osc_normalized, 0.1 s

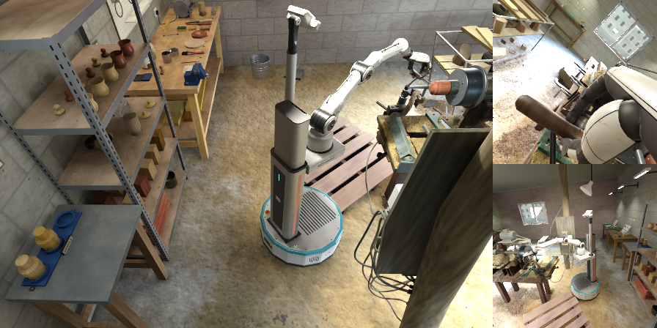R 958 42 270, 22 -20 -96, 87 -41 28, 26, tips 21 38 177, 29 86 178, 6 85 178, -18 80 172, -39 83 155. Base. Camera -965 -942 1387, 33 61 -72, 85 -53 -5

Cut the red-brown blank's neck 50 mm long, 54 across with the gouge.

[0.000, 0.000, 0.000, 0.000, 0.000, 0.000, 0.84, 0.000, 0.000, 0.000, 0.000, 0.000, 0.000, 0.000, 0.000, 0.000, 0.000, 0.000, 0.000, 0.000, 0.000, 0.000, 0.000, 0.000, 0.000]
